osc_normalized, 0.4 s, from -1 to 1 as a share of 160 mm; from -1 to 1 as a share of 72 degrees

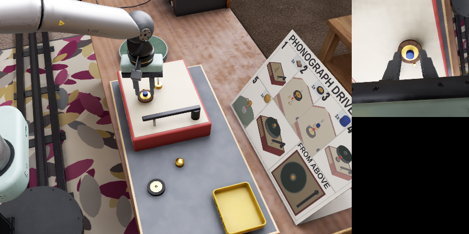R 535 22 908, 0 0 -100, -97 25 0, 32. Base. Camera 433 -662 1628, 17 61 -78, 96 -28 0

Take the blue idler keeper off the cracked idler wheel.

[-0.001, 0.001, -0.036, 0.000, 0.000, 0.000, 0.42, 0.000, 0.000, 0.000]
